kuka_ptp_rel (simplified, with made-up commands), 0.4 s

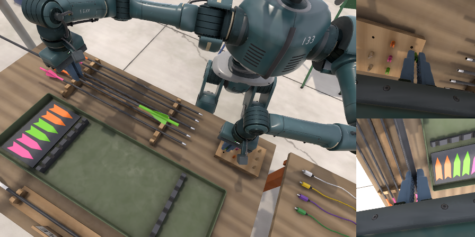R joints 122 99 -97 90 -95 115 97, 291 -606 1019, 0 1 -100, 95 -30 0, 7. L joints 83 5 -89 95 -96 87 -104, 374 -79 881, -2 -7 -100, -24 -97 7, 7. Torso joints 348. Base. Camera 664 -260 1517, -50 -1 -87, -17 98 9

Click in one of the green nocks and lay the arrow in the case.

R: GRIP(0.0)
L: PTP_REL {A1 -6.03, A2 5.67, A3 10.42, A4 -0.68, A5 5.72, A6 -10.49, A7 13.29}
L: GRIP(0.0)
